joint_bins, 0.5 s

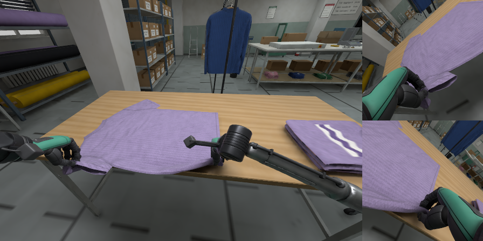R joints 68 36 -66 118 33 -93 69, 500 -58 47, -2 0 -100, 100 -1 -2, 1, tips 15 43 122, 21 58 125, 4 59 124, -13 56 122, -28 58 109. L joints 76 117 -72 134 79 -44 26, 395 404 105, 2 0 -100, -100 1 -2, 0, tips 16 -47 121, 18 -59 125, 5 -56 125, -12 -52 122, -28 -54 109. Torso joints 189. Base. Head 8 24. Camera 178 13 452, 81 13 -57, 14 -99 -3

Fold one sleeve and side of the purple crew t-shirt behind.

139 121 133 107 149 127 116 0 128 128 128 128 128 128 128 128 128 128 128 128 128 128 128 129 74 162 84 132 87 126 0 128 128 128 128 128 128 128 128 128 128 128 128 128 128 128 128 128 128 128 128 128
